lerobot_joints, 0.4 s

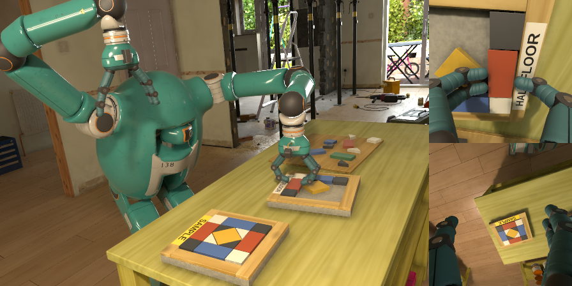R joints 27 135 40 107 141 -101 -42, 357 -257 326, 0 0 -100, 0 100 0, 126, tips 0 -75 146, 12 74 147, -12 74 147. L joints 116 56 -80 91 -86 85 -95, 562 124 32, 1 0 -100, -92 -40 -1, 35, tips 0 28 130, 12 -25 131, -12 -25 131. Torso joints 330. Base. Camera 1192 -651 468, -76 59 -28, 64 76 -10
{"right_j1.pos": 26.7, "right_j2.pos": 135.2, "right_j3.pos": 40.3, "right_j4.pos": 107.1, "right_j5.pos": 141.1, "right_j6.pos": -100.8, "right_j7.pos": -42.0, "right_grip.pos": 100, "right_thumb_x.pos": 0.0, "right_thumb_y.pos": -74.9, "right_thumb_z.pos": 145.6, "right_index_x.pos": 11.5, "right_index_y.pos": 73.6, "right_index_z.pos": 146.7, "right_middle_x.pos": -11.5, "right_middle_y.pos": 73.6, "right_middle_z.pos": 146.7, "left_j1.pos": 115.9, "left_j2.pos": 56.0, "left_j3.pos": -80.0, "left_j4.pos": 91.5, "left_j5.pos": -85.9, "left_j6.pos": 84.5, "left_j7.pos": -95.4, "left_grip.pos": 28, "left_thumb_x.pos": 0.0, "left_thumb_y.pos": 27.8, "left_thumb_z.pos": 129.8, "left_index_x.pos": 11.5, "left_index_y.pos": -24.6, "left_index_z.pos": 130.6, "left_middle_x.pos": -11.5, "left_middle_y.pos": -24.7, "left_middle_z.pos": 130.5, "t1.pos": 330.1, "forward.pos": 0.0, "left.pos": 0.0, "turn_left.pos": 0.0}

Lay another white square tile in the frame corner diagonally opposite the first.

{"right_j1.pos": 26.7, "right_j2.pos": 135.2, "right_j3.pos": 40.3, "right_j4.pos": 107.1, "right_j5.pos": 141.2, "right_j6.pos": -100.8, "right_j7.pos": -42.0, "right_grip.pos": 100, "right_thumb_x.pos": 0.0, "right_thumb_y.pos": -74.9, "right_thumb_z.pos": 145.6, "right_index_x.pos": 11.5, "right_index_y.pos": 73.6, "right_index_z.pos": 146.8, "right_middle_x.pos": -11.5, "right_middle_y.pos": 73.6, "right_middle_z.pos": 146.8, "left_j1.pos": 117.1, "left_j2.pos": 58.0, "left_j3.pos": -79.0, "left_j4.pos": 92.3, "left_j5.pos": -84.6, "left_j6.pos": 86.3, "left_j7.pos": -95.3, "left_grip.pos": 29, "left_thumb_x.pos": 0.0, "left_thumb_y.pos": 27.3, "left_thumb_z.pos": 129.8, "left_index_x.pos": 11.5, "left_index_y.pos": -26.4, "left_index_z.pos": 130.5, "left_middle_x.pos": -11.5, "left_middle_y.pos": -25.6, "left_middle_z.pos": 130.5, "t1.pos": 330.1, "forward.pos": -0.3, "left.pos": 0.2, "turn_left.pos": 0.0}
